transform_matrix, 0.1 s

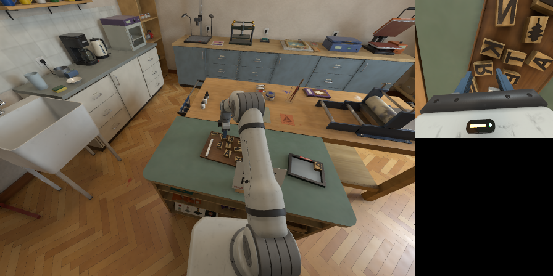R 726 81 60, 0 0 -100, -99 -13 0, 54. Base. Camera 4 155 769, 69 4 -73, 6 -100 0
matrix: 0.125 -0.992 0.003 0.726 -0.992 -0.125 -0.001 0.081 0.001 -0.003 -1.000 0.060; gripper: 0.054
base: 0.000 0.000 0.000

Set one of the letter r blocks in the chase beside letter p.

matrix: 0.125 -0.992 0.003 0.726 -0.992 -0.125 -0.001 0.081 0.001 -0.003 -1.000 0.046; gripper: 0.055
